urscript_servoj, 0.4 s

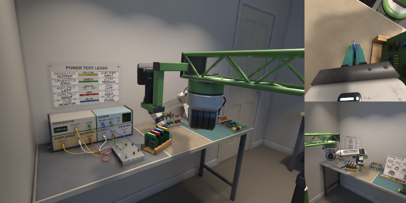R joints 46 96 -124 72 -74 100 158, 744 -174 22, -59 -25 -77, -60 77 21, 11. Torso joints 336. Base. Camera -114 539 548, 82 -53 -24, -54 -84 4
servoj([0.7954, 1.6715, -2.1665, 1.2575, -1.2953, 1.7390, 2.7588])
rq_move(226)
set_torso([0.336])
set_base([0.000, 0.000, 0.0000])

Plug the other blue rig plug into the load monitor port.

servoj([0.7746, 1.7696, -2.1335, 1.3014, -1.3015, 1.7774, 2.7101])
rq_move(255)
set_base([0.000, 0.000, -0.0002])
